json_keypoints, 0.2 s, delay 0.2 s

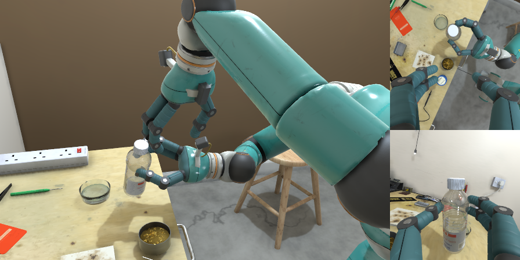R 603 -191 126, 98 0 20, -6 -94 32, 42, tips 0 -29 145, 12 32 147, -12 28 146. L 550 -78 245, 14 -25 -96, -93 -37 -4, 64, tips 0 41 146, 12 -40 146, -12 -40 147. Camera 657 461 549, -22 -85 -47, -97 24 2
{"right": {"points": [485.5, -191.5, 101.9, 605.0, -161.8, 116.1, 601.0, -220.4, 136.2], "thumb": [0.0, -29.5, 145.0], "index": [11.5, 31.5, 146.6], "middle": [-11.5, 27.8, 146.3]}, "left": {"points": [533.2, -47.4, 359.8, 510.7, -93.3, 243.3, 589.2, -62.5, 246.6], "thumb": [0.0, 41.4, 145.8], "index": [11.5, -40.0, 146.4], "middle": [-11.5, -40.2, 146.6]}}

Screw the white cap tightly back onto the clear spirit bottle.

{"right": {"points": [505.0, -263.8, 114.1, 625.3, -246.9, 128.3, 621.1, -292.1, 140.1], "thumb": [0.0, 10.1, 126.1], "index": [11.5, -1.9, 135.3], "middle": [-11.5, -2.6, 135.2]}, "left": {"points": [524.1, -36.7, 364.2, 500.4, -82.4, 247.7, 579.9, -51.3, 250.6], "thumb": [0.0, 42.1, 145.4], "index": [11.5, -40.7, 146.1], "middle": [-11.5, -40.8, 146.7]}}
